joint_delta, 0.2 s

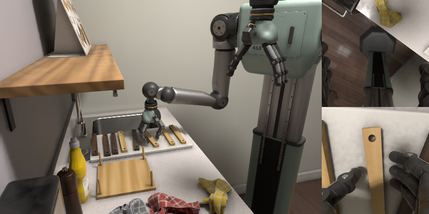R joints -5 0 26 113 8 -108 -13, 382 -410 954, 0 0 -100, 93 -36 0, 40, tips 0 -29 145, 23 28 147, 0 28 147, -23 28 147. L joints 133 23 -104 120 -73 36 -83, 406 63 1327, 0 0 -100, 0 -100 0, 126, tips 0 76 145, 23 -74 147, 0 -74 147, -23 -74 147. Torso joints 939. Base. Camera 1057 343 1465, -66 -67 -33, -71 70 -1

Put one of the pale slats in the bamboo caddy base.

R499498500492500510499501t500500500i500499500m500499500r500499500 B500500500
